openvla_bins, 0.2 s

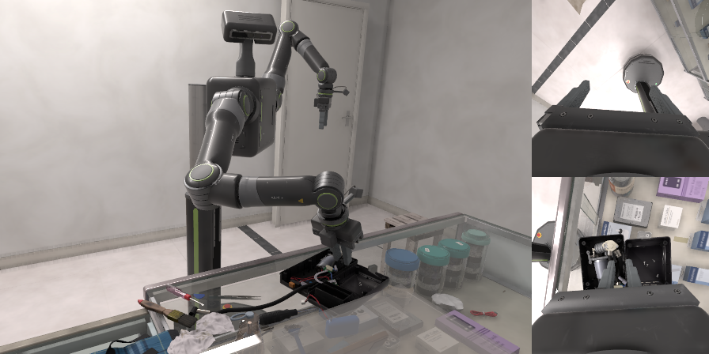R 188 197 918, 25 80 54, 72 22 -66, 19. L 252 -230 1643, -4 96 26, -26 24 -93, 110. Camera 478, 4 -96 -26

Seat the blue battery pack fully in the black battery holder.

129 123 126 129 127 128 31 128 128 128 128 128 128 255
